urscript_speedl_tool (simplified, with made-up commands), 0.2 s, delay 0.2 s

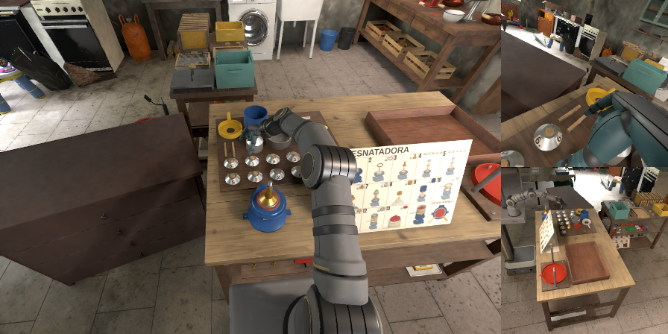R -19 611 649, -40 90 -17, -42 -2 91, 50, tips 13 -3 104, 13 82 105, 5 36 62. Base. Head -6 49. Camera 741, 0 75 66, 100 0 0

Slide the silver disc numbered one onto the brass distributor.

speedl(in_tool([-0.059, 0.005, 0.086, -0.02, 0.00, 0.05]), a=5)
rq_move(98)
set_thumb([0.000, 0.000, 0.000])
set_index([0.000, 0.000, 0.000])
set_middle([0.000, 0.000, 0.000])
set_base([0.000, 0.000, 0.00])
set_head([0.00, 0.00])
